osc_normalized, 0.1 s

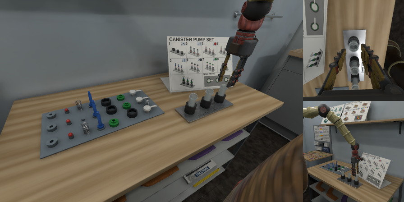R 589 -329 132, 0 0 -100, -98 -19 0, 44. Base. Camera 156 201 397, 76 -29 -57, -32 -95 6

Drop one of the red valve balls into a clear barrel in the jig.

[-0.009, 0.132, 0.005, 0.000, 0.000, 0.000, 0.57, 0.000, 0.000, 0.000]
